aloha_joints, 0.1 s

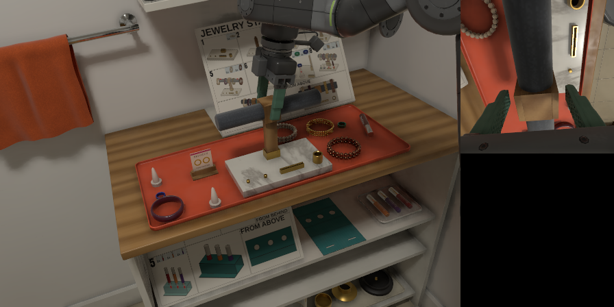R joints -47 32 60 12 84 -71, 456 394 157, -10 18 -98, -89 -46 0, 68. Torso joints 253. Base. Camera -316 321 569, 81 18 -56, 15 -98 -11
[-0.817, 0.557, 1.056, 0.201, 1.462, -1.246, 0.61, 0.253, 0.000, 0.000, 0.000]

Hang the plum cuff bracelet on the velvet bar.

[-0.811, 0.547, 1.020, 0.201, 1.509, -1.243, 0.73, 0.253, 0.000, 0.000, 0.000]
